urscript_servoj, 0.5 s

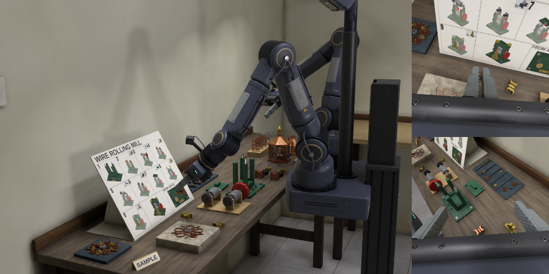R joints 29 -8 0 124 42 59 75, 364 -232 277, 45 65 -61, 78 -62 -9, 110. L joints 7 17 -40 120 99 25 48, 451 443 151, 72 5 -69, 8 -100 1, 5. Torso joints 515. Camera -203 1873 670, 35 -91 -22, -93 -36 -2
servoj([0.5070, -0.1467, -0.0084, 2.1662, 0.7386, 1.0211, 1.3160]) # right
rq_move(0) # right
servoj([0.1174, 0.2908, -0.6970, 2.0890, 1.7218, 0.4434, 0.8386]) # left
rq_move(244) # left
set_torso([0.515])

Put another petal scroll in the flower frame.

servoj([0.4526, 0.5292, -0.7383, 1.9157, 1.6995, 0.7980, 0.7425]) # left
rq_move(243) # left
